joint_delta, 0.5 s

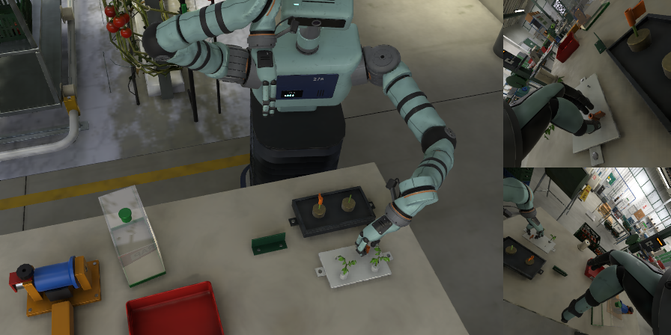R joints 148 72 -73 102 -121 127 -160, 444 -145 345, 0 0 -100, 100 0 0, 81, tips 13 -10 103, 18 89 104, 3 90 105. L joints 85 41 -39 69 110 -91 2, 665 103 32, 0 0 -100, -46 89 0, 21, tips 12 -22 105, 18 -56 105, 4 -56 105. Torso joints 139. Camera 1305 -227 1110, -65 3 -76, 5 100 0

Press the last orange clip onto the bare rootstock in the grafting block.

L496501500505498502500488t500493500i500505500m500505500
